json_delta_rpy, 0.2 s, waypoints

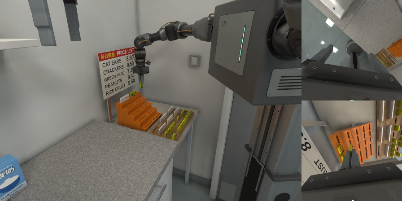R 444 -655 1064, 0 1 -100, -87 48 0, 5. L 563 220 1423, 0 0 -100, 0 -100 0, 110. Base. Camera 405 584 1435, -2 -92 -38, -100 3 -2

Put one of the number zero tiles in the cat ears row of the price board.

{"right": {"position": {"x": 26.5, "y": -38.6, "z": -8.3}, "rotation": {"roll": -0.7, "pitch": 0.0, "yaw": 0.0}, "grip": 0.00}, "left": {"position": {"x": 0.6, "y": 0.4, "z": -0.4}}}
